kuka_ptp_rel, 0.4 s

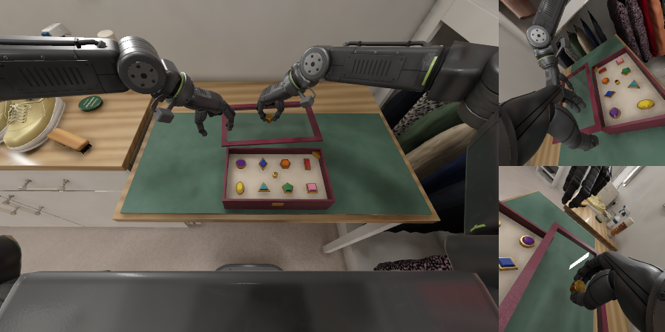R joints 102 34 -113 89 119 -41 -34, 559 -61 135, 4 -1 -100, 27 96 0, 17, tips 12 23 104, 21 52 105, 6 54 105, -8 36 47, -18 35 43. L joints 115 49 -115 118 105 -40 -5, 456 82 192, 0 -1 -100, -38 92 -1, 50, tips 13 -8 105, 20 -70 106, 5 -71 105, -8 -33 54, -18 -33 49. Torso joints 742. Base. Head 0 57. Camera 124 0 538, 54 0 -84, 0 -100 0

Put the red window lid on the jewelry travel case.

R: PTP_REL {A1 9.74, A2 7.01, A3 -9.54, A4 22.37, A5 -15.07, A6 8.14, A7 19.45}
R: GRIP(2.0)
L: PTP_REL {A1 -0.97, A2 2.79, A3 1.38, A4 -1.86, A5 2.92, A6 -2.88, A7 -6.51}
L: GRIP(50.1)
L: SET_ring({ring_x -0.6, ring_y -1.7, ring_z 1.8})
